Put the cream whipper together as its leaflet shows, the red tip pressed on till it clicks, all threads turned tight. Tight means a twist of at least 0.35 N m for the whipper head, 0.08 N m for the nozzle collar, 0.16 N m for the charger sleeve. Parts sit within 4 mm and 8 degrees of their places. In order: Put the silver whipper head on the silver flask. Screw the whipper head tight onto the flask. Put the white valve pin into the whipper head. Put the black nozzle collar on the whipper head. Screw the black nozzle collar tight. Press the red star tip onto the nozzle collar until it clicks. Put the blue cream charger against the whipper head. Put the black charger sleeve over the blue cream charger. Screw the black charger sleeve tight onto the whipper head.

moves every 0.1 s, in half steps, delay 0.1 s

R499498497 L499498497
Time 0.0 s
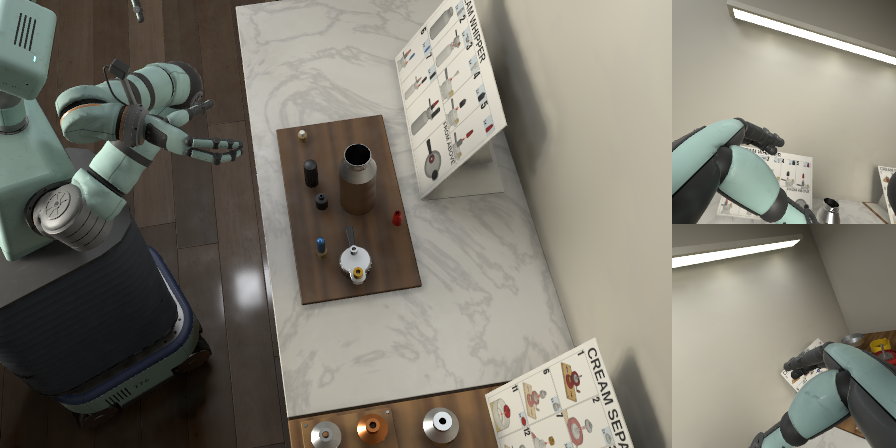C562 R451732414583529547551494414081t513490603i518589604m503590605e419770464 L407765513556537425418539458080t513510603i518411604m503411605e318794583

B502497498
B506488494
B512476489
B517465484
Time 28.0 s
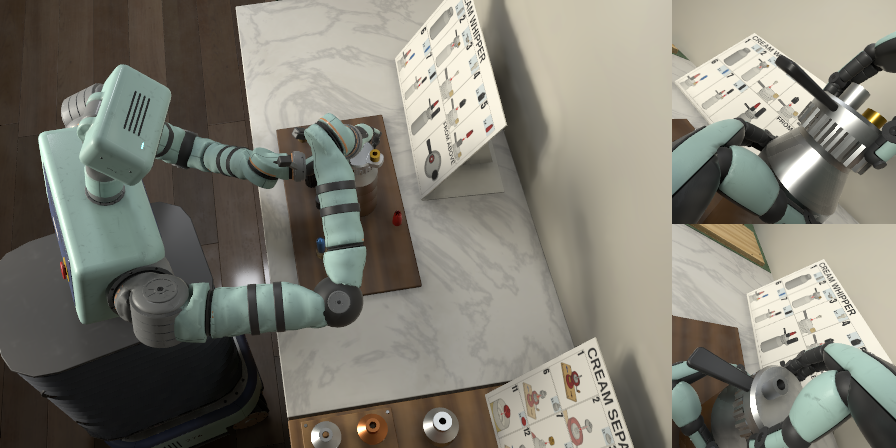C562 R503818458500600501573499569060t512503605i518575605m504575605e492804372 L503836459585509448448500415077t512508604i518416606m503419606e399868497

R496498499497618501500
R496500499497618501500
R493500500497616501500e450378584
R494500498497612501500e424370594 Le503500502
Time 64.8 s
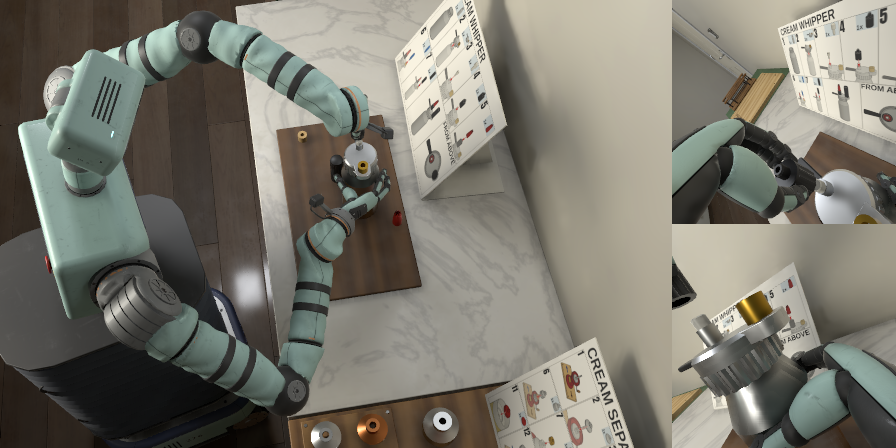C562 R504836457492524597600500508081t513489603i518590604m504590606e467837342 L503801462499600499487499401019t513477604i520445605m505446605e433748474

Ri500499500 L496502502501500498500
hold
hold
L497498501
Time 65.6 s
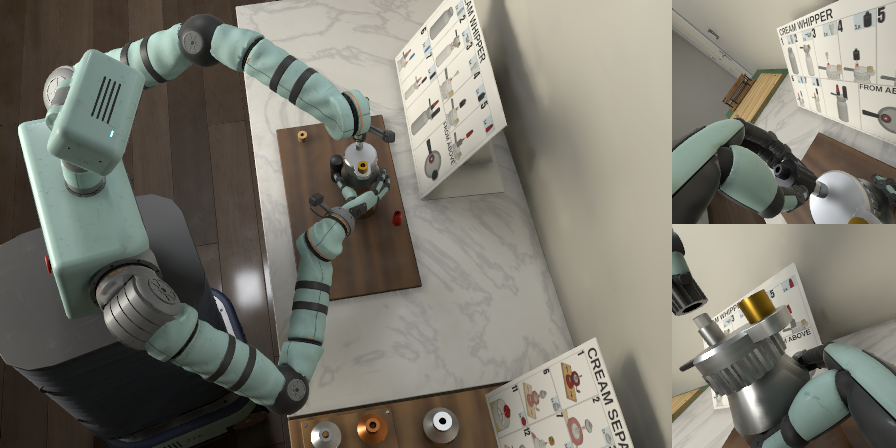C562 R504836457492524597600500508081t513490603i518589604m504590606e467837342 L504802462500600500487500401019t513477604i520445605m505446605e434749473

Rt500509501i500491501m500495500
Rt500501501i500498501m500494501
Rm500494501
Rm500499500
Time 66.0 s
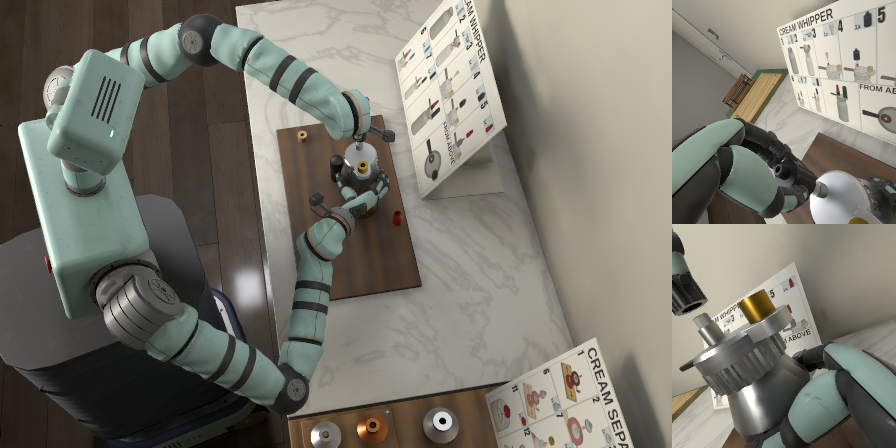C562 R504836457492524597600500508079t513493604i518585605m504584605e467837342 L504802462500600500487500401019t513477604i520445605m505446605e434749473

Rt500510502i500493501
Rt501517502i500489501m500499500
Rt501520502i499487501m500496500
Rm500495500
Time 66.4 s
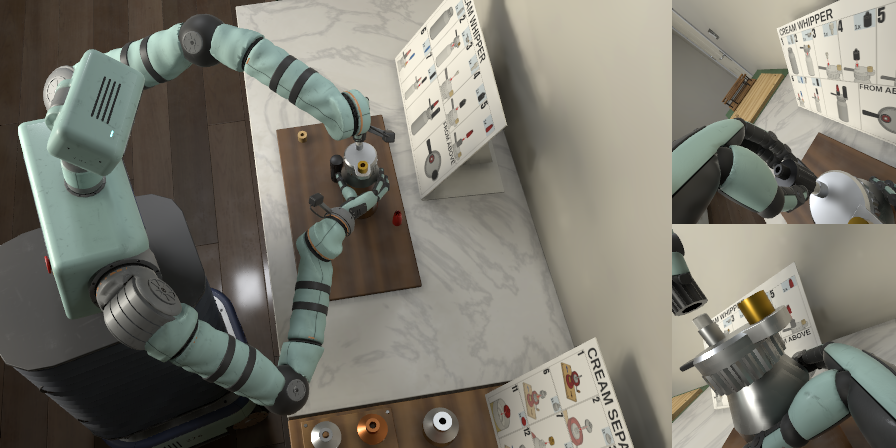C562 R504836457492524597600500508076t513495605i518583605m504584605e467837342 L504802462500600500487500401019t513477604i520445605m505446605e434749473

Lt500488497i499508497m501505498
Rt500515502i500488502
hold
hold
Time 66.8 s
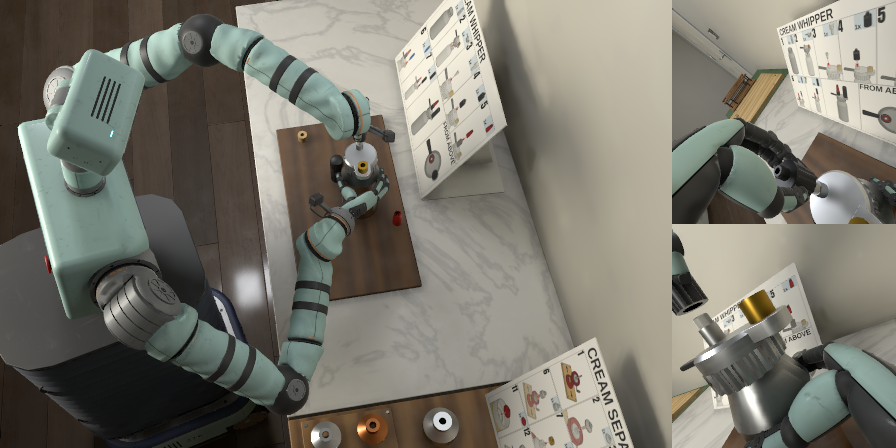C562 R504836457492524597600500508076t513495604i518583605m504584605e467837342 L504802462500600500487500401019t512477604i520446605m506446605e434749473

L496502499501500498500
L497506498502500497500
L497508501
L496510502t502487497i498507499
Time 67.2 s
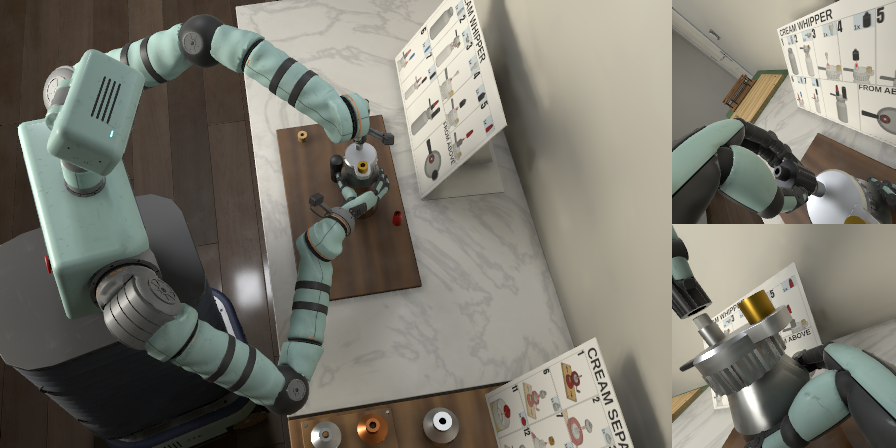C562 R504836457492524597600500508076t513495604i518583605m504584605e467837342 L504804461501600501487501401019t512477604i520446605m506446605e434749473

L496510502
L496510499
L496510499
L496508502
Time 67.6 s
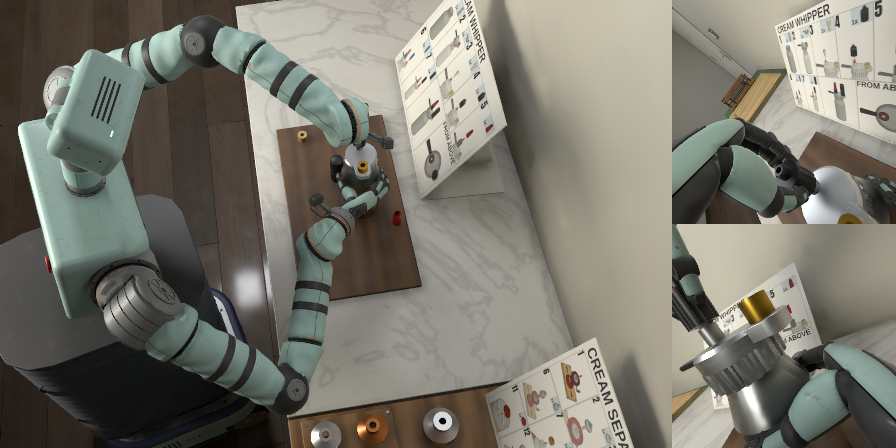C562 R504836457492524597600500508076t513495604i518583605m504584605e467837342 L504807461501600501487501401019t512477604i520445606m506446605e435750474

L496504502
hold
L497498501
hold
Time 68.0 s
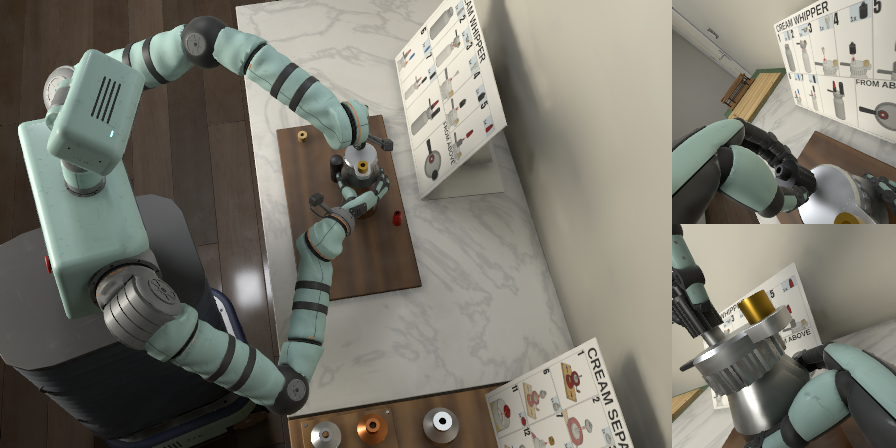C562 R504836457492524597600500508076t513495604i518583605m504584605e467837342 L504808461501600501487501401019t512477604i520445606m506446605e435751474

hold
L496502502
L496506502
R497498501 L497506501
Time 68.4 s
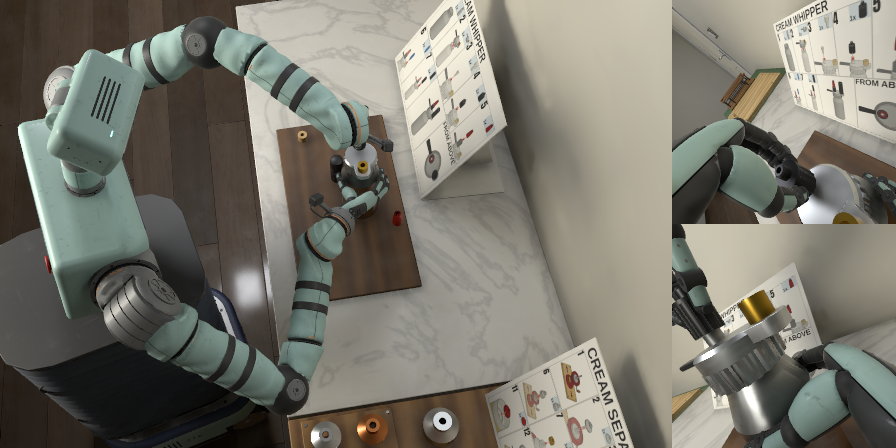C562 R504836457492524597600500508076t513495604i518583605m504584605e467837342 L504809461501600501487501401019t512477604i520445606m506446605e435751474

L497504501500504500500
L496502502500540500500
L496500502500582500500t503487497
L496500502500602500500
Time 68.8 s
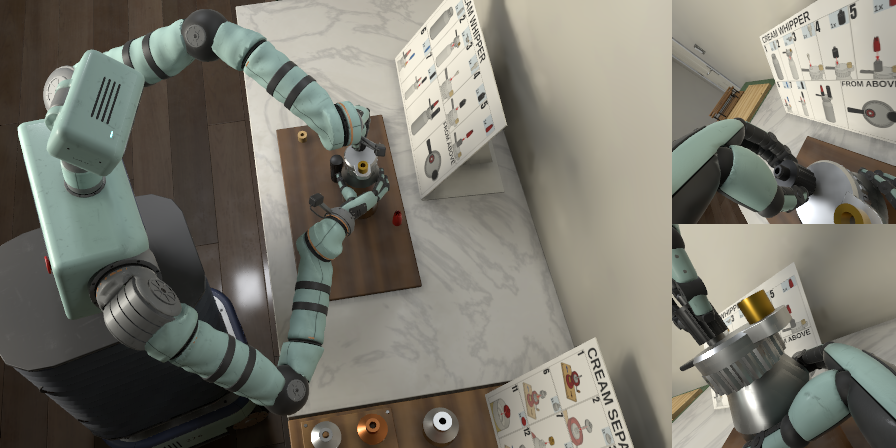C562 R504836457492524597600500508076t513496605i518583605m504584605e467837342 L504810461501600501467502406019t512477604i519445606m506446605e434751478

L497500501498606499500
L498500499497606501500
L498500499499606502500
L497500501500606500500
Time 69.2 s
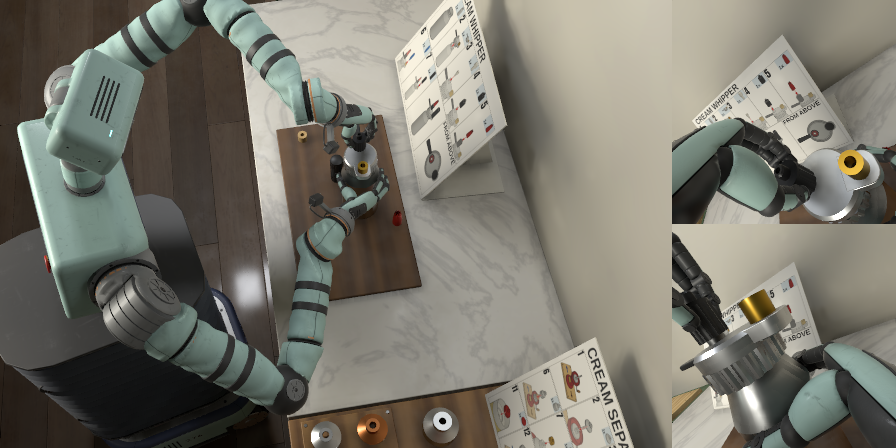C562 R504836457492524597600500508076t513496605i518583605m504584605e467837342 L504810461501600500410501457019t514477604i519445606m506446604e429754501

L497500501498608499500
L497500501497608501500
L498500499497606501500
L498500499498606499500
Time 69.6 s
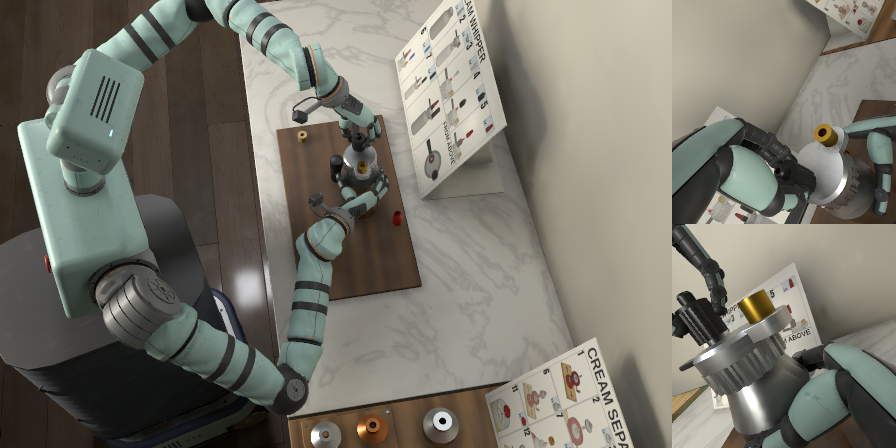C562 R504836457492524597600500508076t513495604i518583605m504584605e467837342 L503809462500600500406500535019t514477605i519445606m506446604e425767517

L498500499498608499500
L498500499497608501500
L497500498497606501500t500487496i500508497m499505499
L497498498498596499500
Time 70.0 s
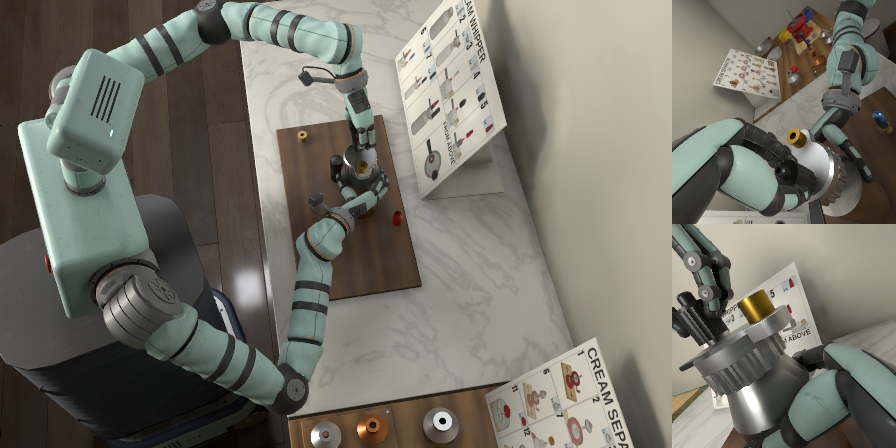C562 R504836457492524597600500508076t513495604i518583605m504584605e467837342 L504810462499600499460501591019t514477605i519445606m506446604e430780514

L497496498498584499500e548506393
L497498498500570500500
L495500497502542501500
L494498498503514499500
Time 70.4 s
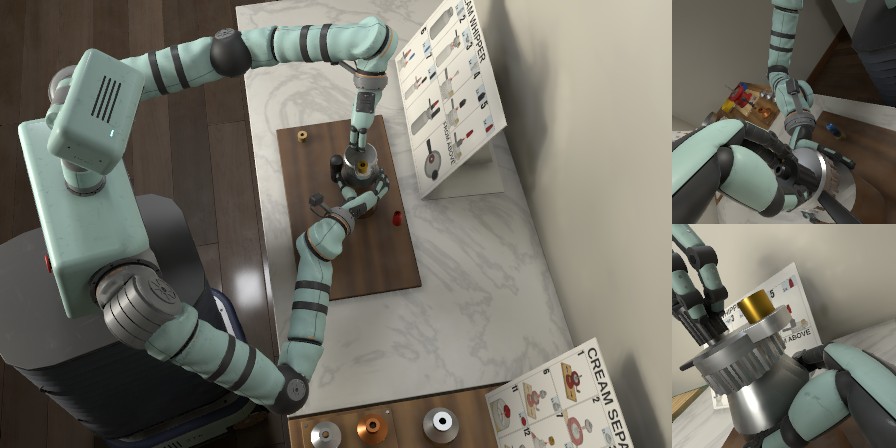C562 R504836457492524597600500508076t513495605i518583605m504584605e467837342 L504810462499600498516503599019t513477604i521445605m505446605e439781494

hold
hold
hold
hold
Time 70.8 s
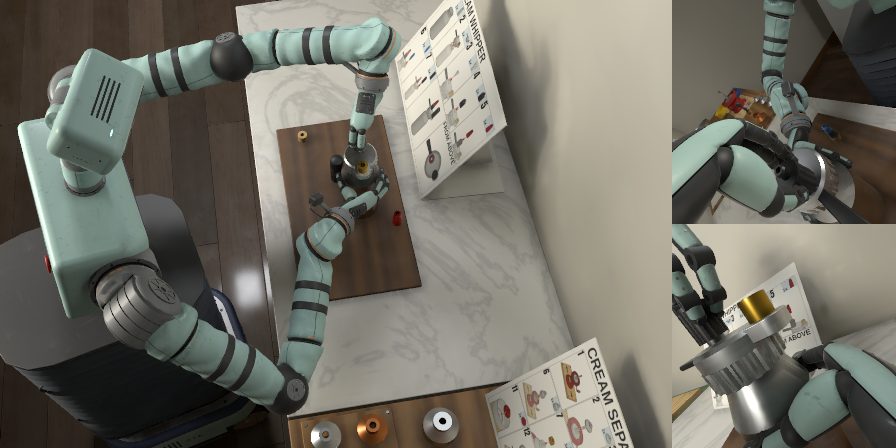C562 R504836457492524597600500508076t513495605i518583605m504584605e467837342 L504810462499600499518501598018t513477604i521445605m505446605e440780490

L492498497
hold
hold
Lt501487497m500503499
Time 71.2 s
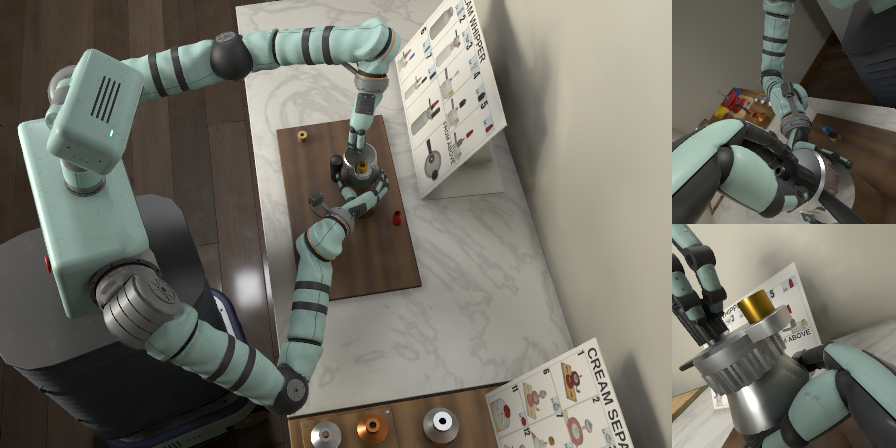C562 R504836457492524597600500508076t513495604i518583605m504584605e467837342 L504810461499600499518501598019t513478604i521446605m505447605e440780491

L494500501t500494498i499503499m500502499e503510492
Lt500501500i500499500m500499500
hold
L494498501t500501500i500498500m500498500
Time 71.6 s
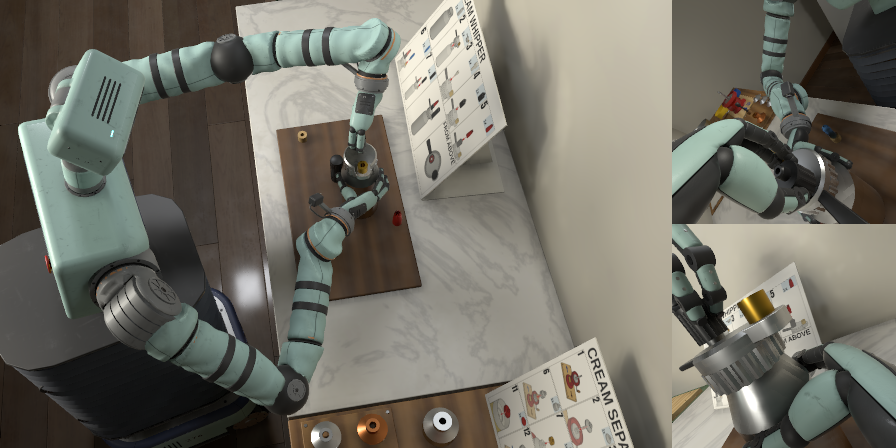C562 R504836457492524597600500508076t513495604i518583605m504584605e467837342 L504810461499600499518501598021t513479604i521445605m505446605e441781491

Lt500502500i500498500m500498500
L494498501500494500500t500503500i500497500m500496500
L494498501500464500500t500505500i500495500m500494500
L494498501500432500500t500503500
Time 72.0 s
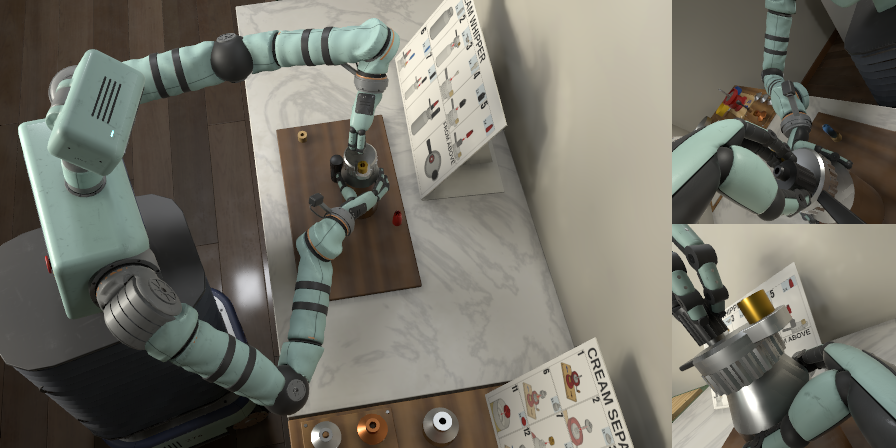C562 R504836457492524597600500508076t513495604i518583605m504584605e467837342 L504810461499600499513501599026t513482604i521442605m505443605e440782492

L492498505498414499500
L493498503498400499500
L496498499498392499500i499499500m501499500
L495496497498390499500
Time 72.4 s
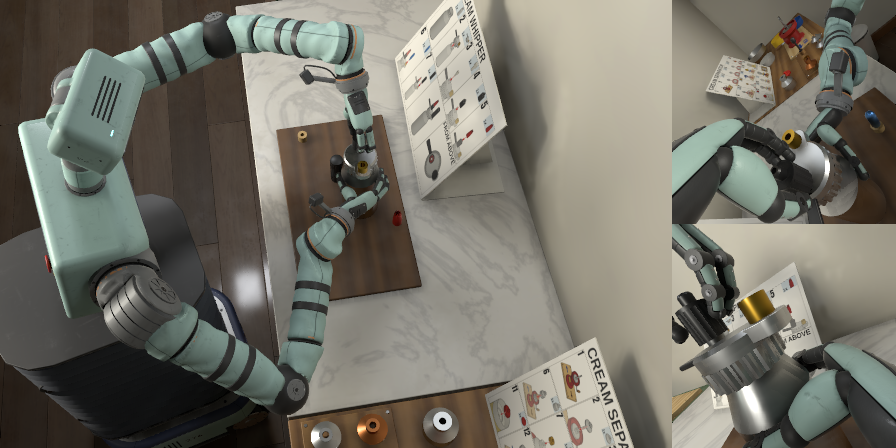C562 R504836457492524597600500508076t513495605i518583605m504584605e467837342 L503810462499600500447500585032t512484604i521439605m505439605e432788512

L494496498498390499500e481466526
L496496499499390497500
L498496499499390497500
L499496497498390499500
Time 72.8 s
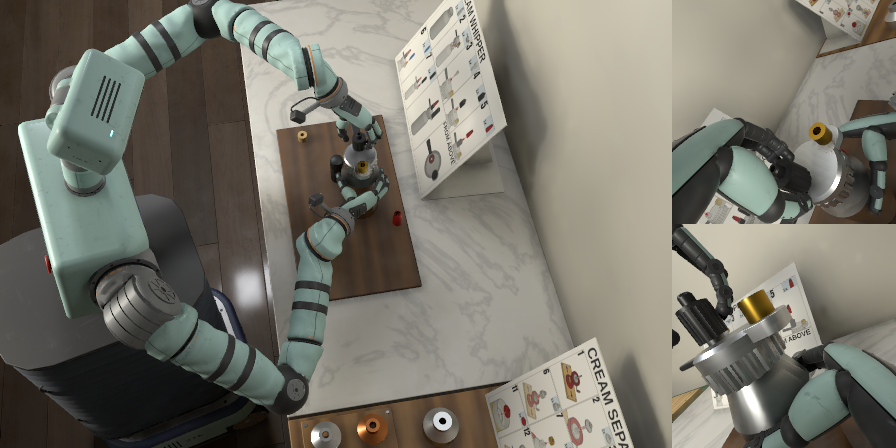C562 R504836457492524597600500508076t513495605i518583605m504584605e467837342 L503810462501600499402501518033t512484604i520438605m506438605e427780518

L499496497500390500500
L498496499503388499500
L498494499503388499500
L498494499503388499500
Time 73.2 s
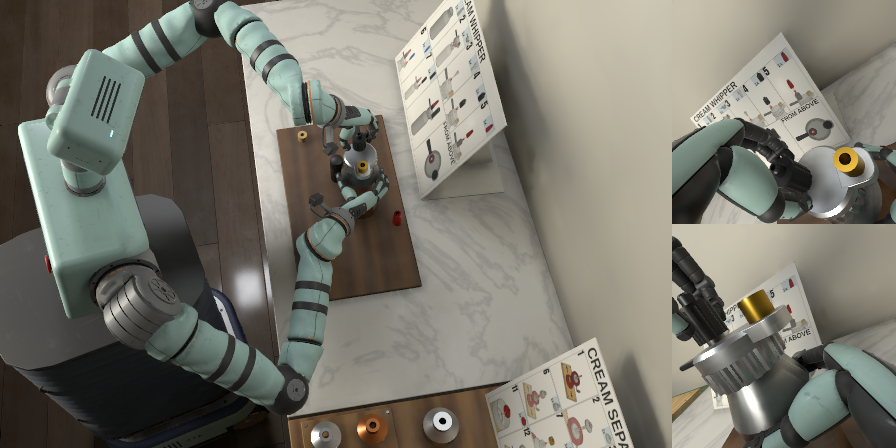C562 R504836457492524597600500508076t513495604i518583605m504584605e467837342 L503811461501600499421501439033t512484604i520438605m506438605e432766506

L498494499502390501500
L497494501502390501500
L496494499503410499500
L497492498501454498500
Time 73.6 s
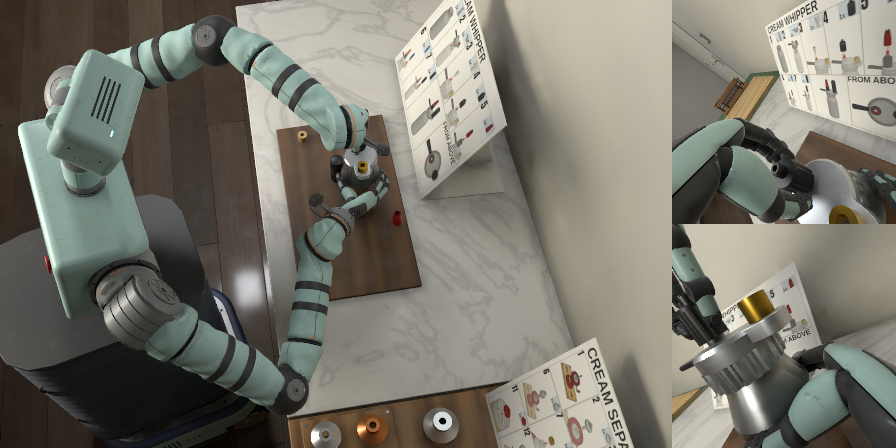C562 R504836457492524597600500508076t513495604i518583605m504584605e467837342 L503811461501600501490501400033t512484604i520438605m506438605e437758481

hold
hold
hold
hold
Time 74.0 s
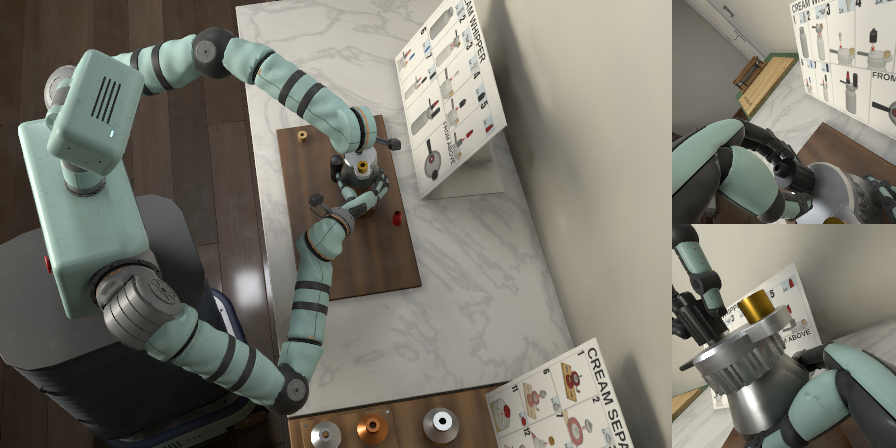C562 R504836457492524597600500508076t513495605i518583605m504584605e467837342 L503810461501600501502501400033t512484604i520438605m506438605e438758474

hold
Rt500515502i499488502m500495501 L497496501
L499496502
hold
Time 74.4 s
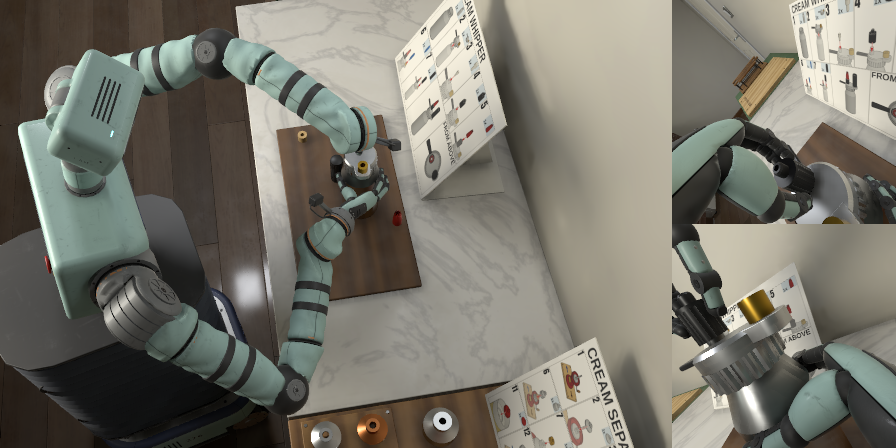C562 R504836457492524597600500508076t513495604i518583605m504584605e467837342 L503810461501600501502501400033t512484604i520438605m506438605e438758473

hold
hold
Lt500495500i500504500m500504500
L495496504500498500500
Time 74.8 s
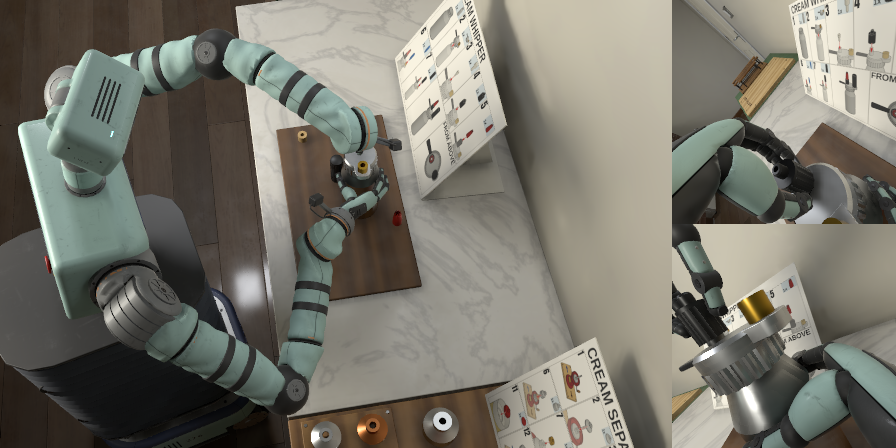C562 R504836457492524597600500508076t513495604i518583605m504583606e467837342 L504810461501600501502501400033t512484604i520438605m506438605e438758473

Lt500495500m500505500
L496498502500500500500t500496500i500504500m500505500
Lt500496500m500504500
Lt500501500i500504500
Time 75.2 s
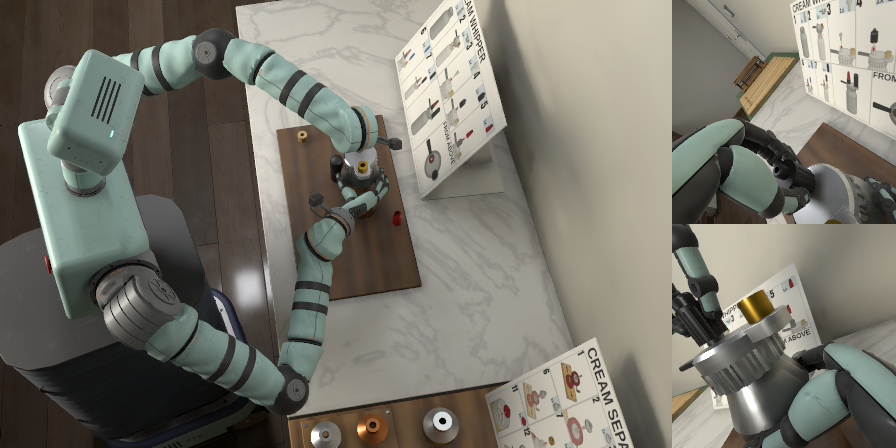C562 R504836457492524597600500508076t513495604i518583605m504583606e467837342 L503810461501600502503501400023t513479604i520443605m506444605e438758473

Lt500499500i500499500m500501500
L497498501500508500500t501493499i500502500m499503499
L496500502500546500500t501487497i500504499m499505498
L496498502500588500500t501486496i499506498m499506497
